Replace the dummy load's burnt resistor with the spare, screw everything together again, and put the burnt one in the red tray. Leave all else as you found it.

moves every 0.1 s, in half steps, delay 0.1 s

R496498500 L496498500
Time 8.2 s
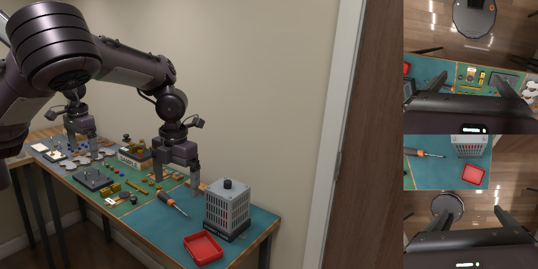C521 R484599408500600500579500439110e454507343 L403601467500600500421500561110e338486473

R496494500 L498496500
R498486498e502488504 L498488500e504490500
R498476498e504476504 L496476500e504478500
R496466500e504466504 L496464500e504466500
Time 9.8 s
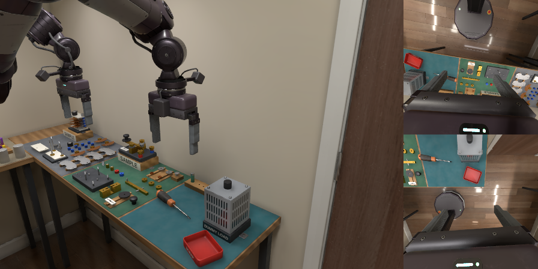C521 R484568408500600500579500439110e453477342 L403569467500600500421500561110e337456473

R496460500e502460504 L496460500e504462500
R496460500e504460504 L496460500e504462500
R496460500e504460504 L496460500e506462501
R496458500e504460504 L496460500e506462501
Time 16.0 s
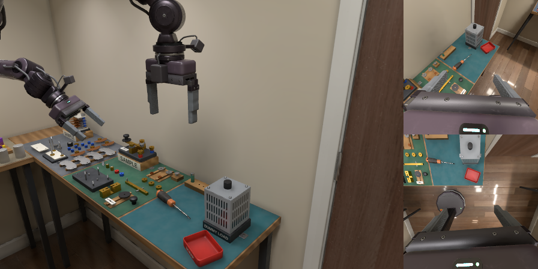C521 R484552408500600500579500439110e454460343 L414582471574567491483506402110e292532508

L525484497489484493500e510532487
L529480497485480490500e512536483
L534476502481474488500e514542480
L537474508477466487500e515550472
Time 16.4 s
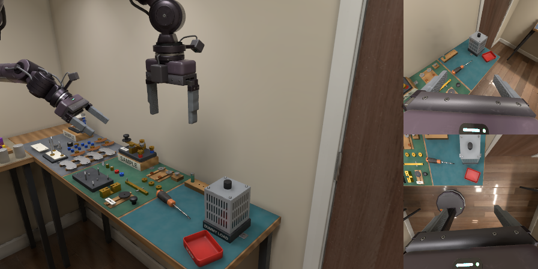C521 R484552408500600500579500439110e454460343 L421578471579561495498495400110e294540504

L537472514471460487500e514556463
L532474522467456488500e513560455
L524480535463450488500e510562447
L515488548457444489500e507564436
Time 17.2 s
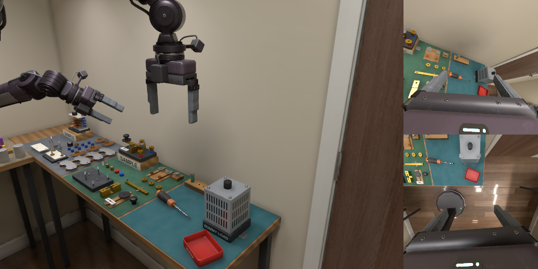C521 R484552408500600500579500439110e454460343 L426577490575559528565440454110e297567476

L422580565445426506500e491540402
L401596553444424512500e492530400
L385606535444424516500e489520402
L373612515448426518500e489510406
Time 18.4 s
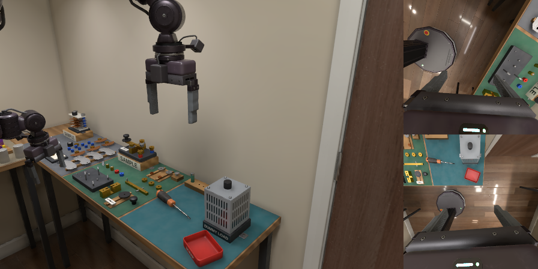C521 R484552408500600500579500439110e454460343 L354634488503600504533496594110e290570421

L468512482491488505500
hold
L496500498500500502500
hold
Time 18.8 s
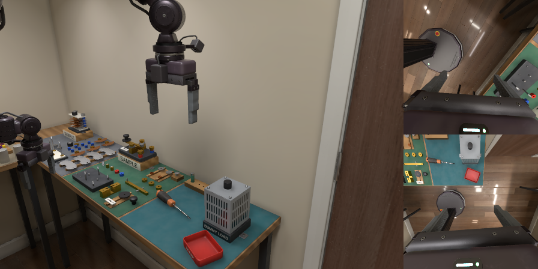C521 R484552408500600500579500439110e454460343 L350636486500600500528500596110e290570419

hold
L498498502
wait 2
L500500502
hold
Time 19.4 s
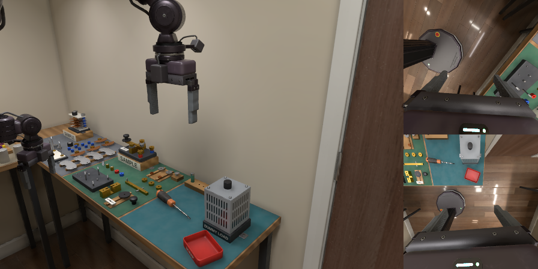C521 R484552408500600500579500439110e454460343 L350636486500600500528500596110e289570420

hold
L496498500
hold
hold
R496498498 L498500500
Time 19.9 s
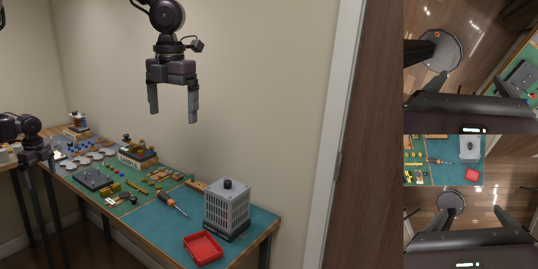C521 R484552408500600500579500439110e454460343 L350636486500600500528500596110e290570420

R498500496502498500500
R499500494504496500500
R497502492506494503500
R497504492506490503500
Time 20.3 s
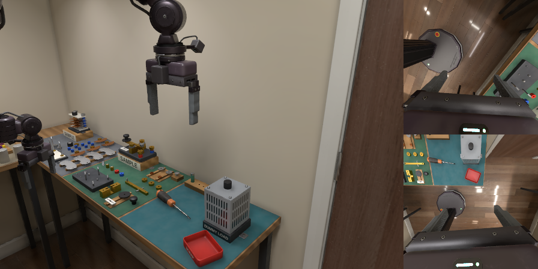C521 R485552407498600503581503441110e454461340 L350636486500600500528500596110e290570420

R497506492508488503500
R495506493509488505500e501524476
R493508495511484505500
R491514495511480505500e503534472
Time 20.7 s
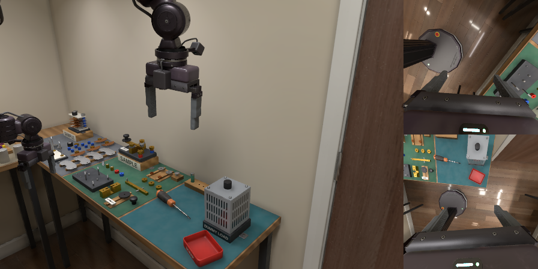C521 R484554405494599510587510451110e453466335 L350636486500600500528500596110e290570420

R486516498513478506500e505542472
R483518504517476506500e503544474
R479520512519472506500e505548476
R474522519520468504500e508552481
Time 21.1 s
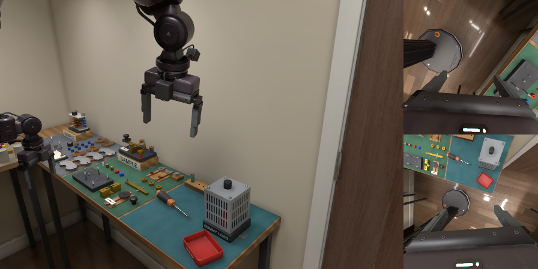C521 R481559406486597521594519470110e454476329 L350636486500600500528500596110e290570420

R469524527522464503500e510556487
R464522534524460503500e511560491
R459520542524456503500e516562498
R454520551526452501500e521562510
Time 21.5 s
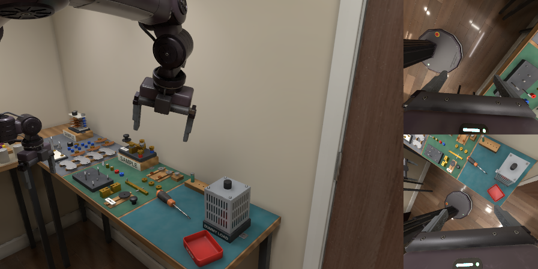C521 R474564414476592532597524504110e457489327 L350636486500600500528500596110e290570420

R449516558529448497500e522562517
R444512562531444496500e523556525
R440506565531442494500
R436502567531440490500
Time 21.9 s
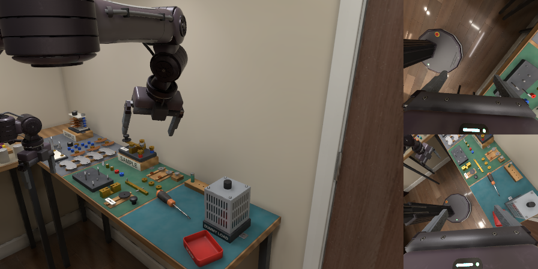C521 R463567428463584539586515549110e462501332 L350636486500600500528500596110e290570420

R434498567530436487500e528536550
R432494565530434485500e529526558
R430490566532430482500e529516564
R431492558531432479500e530504568
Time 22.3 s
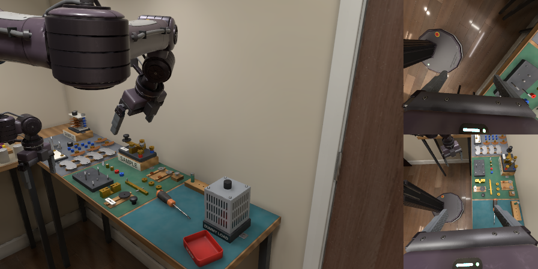C521 R448567443453580536551491585110e468507344 L350636486500600500528500596110e290570420

R436490549529432479500e524494567
R443488540525432477500e524488573
R448490532523434475500e518482571
R455492525523436473500e514470566
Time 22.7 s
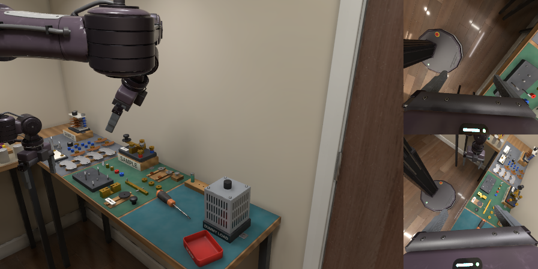C521 R436565452450583527498468595110e473505359 L350636486500600500528500596110e289570420

R465494520519436472500e510460566
R474496515515438472500e506454565
R483496508513442471500e502450553
R491496505511444473500e496444548
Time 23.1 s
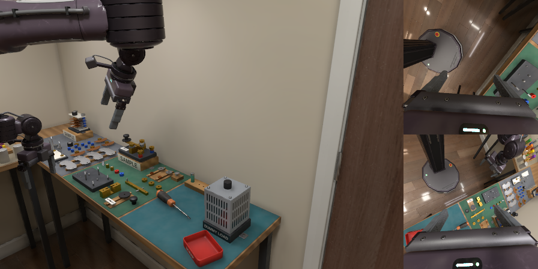C521 R430564456459590516448463577110e474495372 L350636486500600500528500596110e289570420

R500496502509448473500e490446547
R510496499507452473500e490448537
R517494496503456474500e486446535
R521494494501460474500e484448530
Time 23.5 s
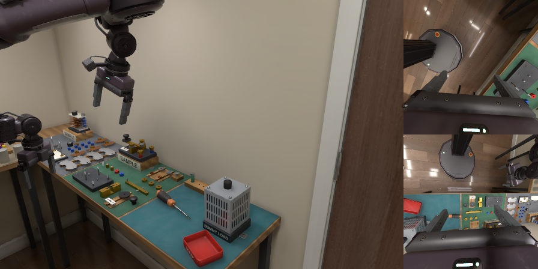C521 R433564456474596507417474549110e472483381 L350636486500600500528500596110e289570420

R523492495501464476500e481450528
R523492495501470478500e482454520
R525490493498474482500e482460518
R525490493498476484500e482466516
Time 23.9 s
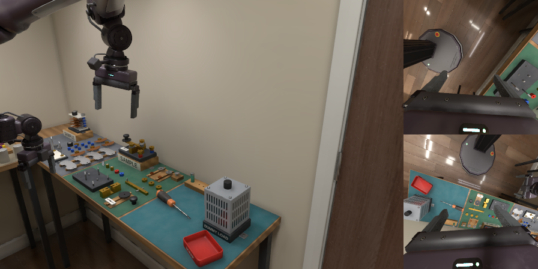C521 R438562455489599503404489526110e468472385 L350636486500600500528500596110e289570420

R523490495498480486500e484470512
R517492494497486488500e487476511
R513492495499490490500e489482509
R508494497499492494500e493488505
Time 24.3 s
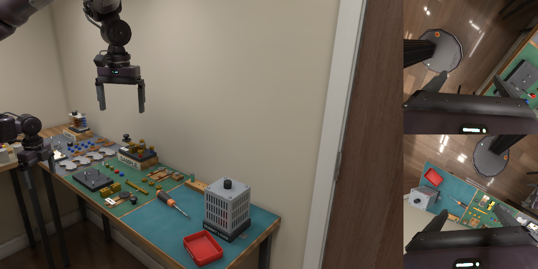C521 R443560454499600500401499514110e465467387 L350636486500600500528500596110e289570420

hold
R500498498
hold
hold
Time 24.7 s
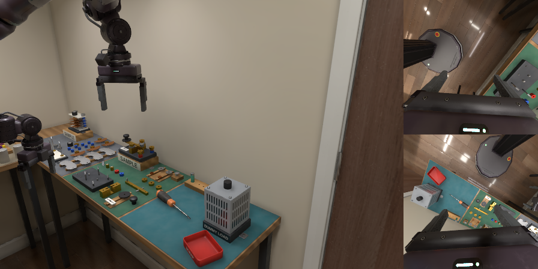C521 R444560454499600500401500513110e464466387 L350636486500600500528500596110e289570420

hold
hold
R496498498
R494498497
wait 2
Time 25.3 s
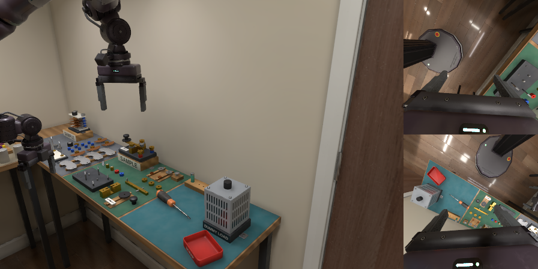C521 R443560454499600500401500513110e464466387 L350636486500600500528500596110e289570420

hold
B502499497
B508496489
B517491479
R504500498500500500500 B525487469
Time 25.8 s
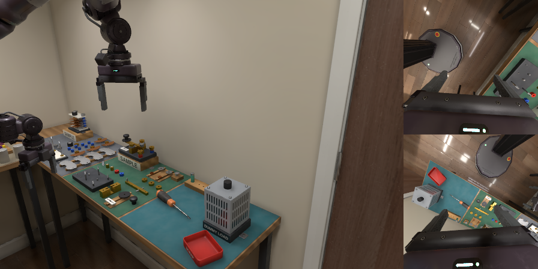C521 R446559453500600500401500515110e468466385 L354636487500600500530500595110e294570424

B532483459
B538479451
R506502498 B543476446
R500500496 B546474441
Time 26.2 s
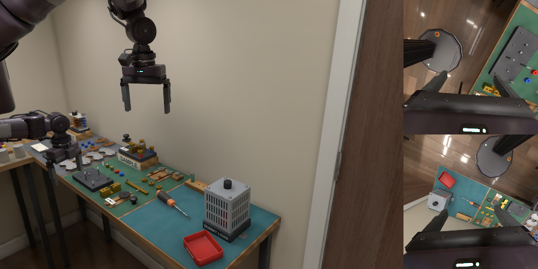C521 R470560445500600500404500528110e482466374 L383636492500600500543500590110e317570438

B547473438
B548472436
B548472438
B546474440
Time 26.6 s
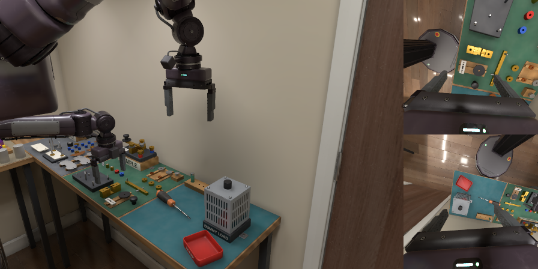C521 R500560429500600500411500546110e499466356 L424636491500600500559500580110e348570451

B542476444
B538479450
B533482458
B526486467
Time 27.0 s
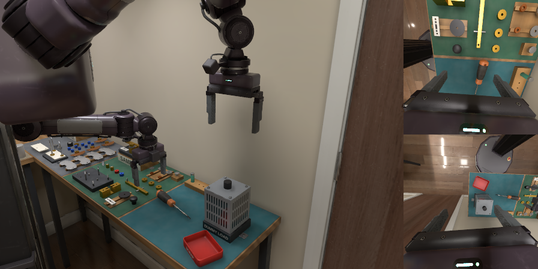C521 R524560409499600500420499560110e509466339 L460636484499600500572500569110e376570456

B518490476
B510495486
hold
hold
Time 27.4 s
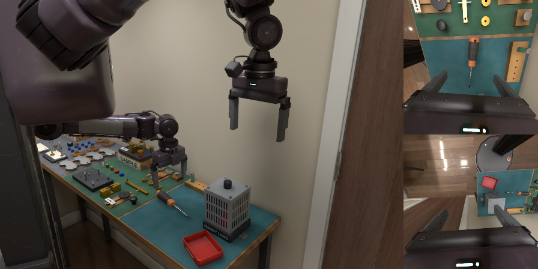C521 R532560400500600500424499565110e512466333 L472636479499600500576500565110e384569457

hold
hold
hold
hold
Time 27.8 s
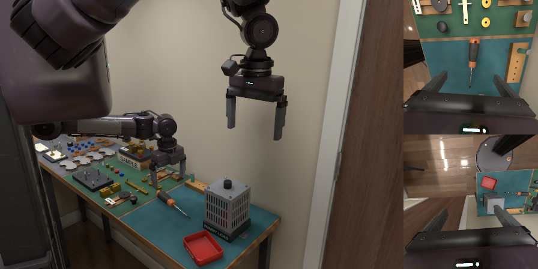C521 R531560402500600500424500565110e512466334 L471636480500600500576500565110e384570457

E513503
E538510
E572519
E603527
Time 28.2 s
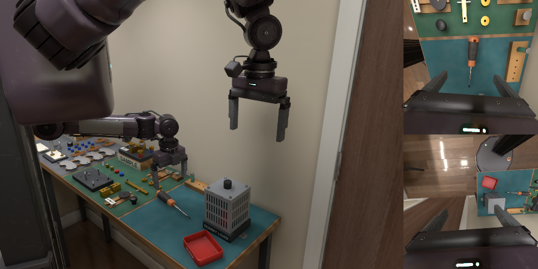C521 R532560401500600500424500565110e512466334 L472636479500600500576500565110e384570457

E625532
L498500500 E634534
E628533
E609528
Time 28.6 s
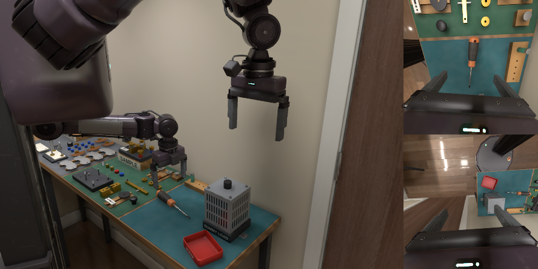C521 R532560401500600500424500565110e512466334 L471636480500600500576500565110e384570457

E578520
hold
hold
hold
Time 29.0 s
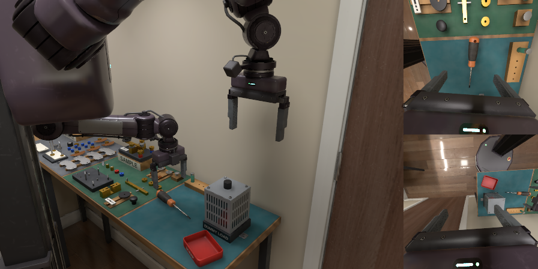C521 R531560401500600500424500565110e512466334 L471636480500600500576500565110e384570457

hold
hold
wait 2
R496498500 L497516501502500501460
L498536503503500502460
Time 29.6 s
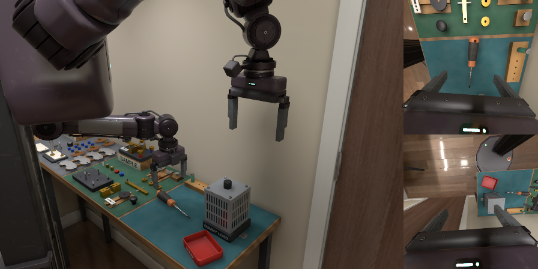C521 R531560401500600500424500565110e512466334 L471636480500600500576500565110e384570458

L500548504503500502460
L500552504503500502460
L498542503503500502460
L498528503503500502464
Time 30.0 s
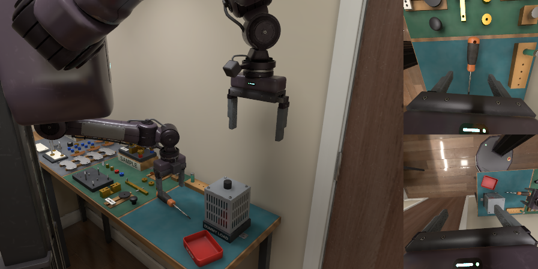C521 R531560401500600500424500565110e512466334 L472647481498600503576500565070e386571463

L497514501
L497504501500500500500
hold
L498498499
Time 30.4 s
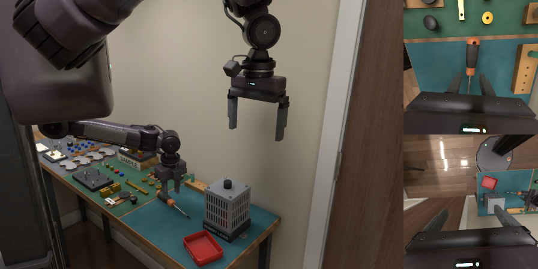C521 R531560401500600500424500565110e512466334 L471650481497600504576500565040e387571463

hold
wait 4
L497500496
hold
hold
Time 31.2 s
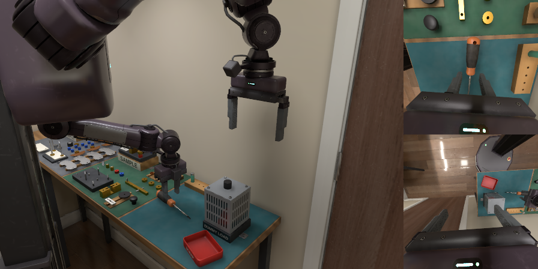C521 R531560401500600500424500565110e512466334 L471650480497600504576500565040e387571464

hold
L497516501
L498534503
L498538503
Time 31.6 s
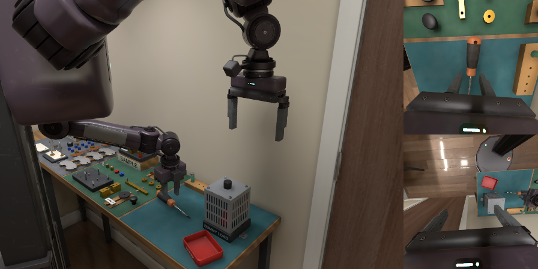C521 R531560401500600500424500565110e512466334 L471654481497600504576500565040e388572464

L498534503
L497528501
L497520501
L498510499
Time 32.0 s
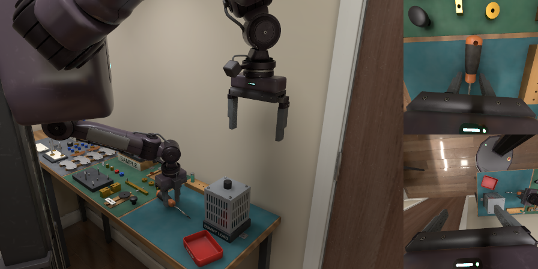C521 R531560401500600500424500565110e512466334 L471661481497600504576500565040e390572464

L498502499500498500460
hold
hold
hold
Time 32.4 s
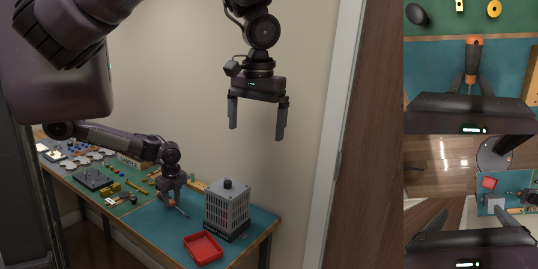C521 R531560401500600500424500565110e512466334 L471661481496600504576500565027e390572464

hold
hold
L497494501
L498474499
L501452498501502498500
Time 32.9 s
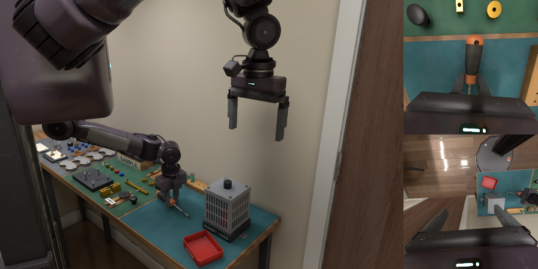C521 R531560401500600500424500565110e512466334 L471659481496600504576500566026e389572464

L505436496501508494500
L510426494503518490500
L518418492510532483500
L527412488513544473500
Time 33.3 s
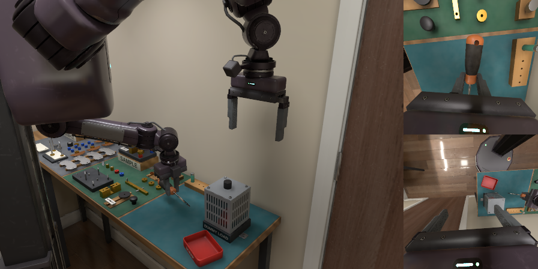C521 R531560401500600500424500565110e512466334 L474643480506600508584491554026e382569468

L531416485516552468500
L533424482518556467500e467466589
L536432481519558465500e484460603
L538434477521556466500e501456613
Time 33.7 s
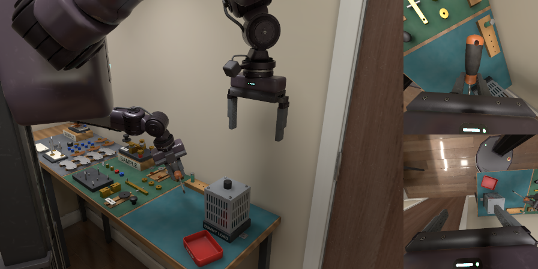C521 R531560401500600500424500565110e512466334 L482625476535593513592463512026e375561488

L537438475523556467500e518454608
L537444475523554467500e522456588
L535448474524554465500e520464564
L534450471526554466500
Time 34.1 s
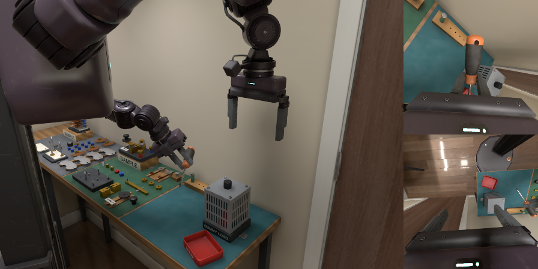C521 R531560402500600500424500565110e512466334 L491613471562578507575443466026e379551508

L534452471528552465500
L534452471528552463500
L535454469528552463500
R498500503500500500460 L535456469528550463500
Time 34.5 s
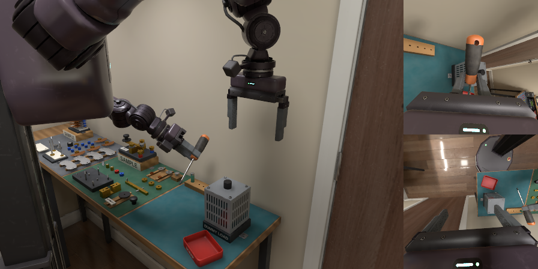C521 R531560401500600500424500565110e512466334 L499602464581558493537439430026e382546516

R490498522500500500460 L534460468529548461500
R482496540500500500460 L531462469529548461500
R476496555 L529462468528548458500
R474498563500500500460 L529464468527546455500
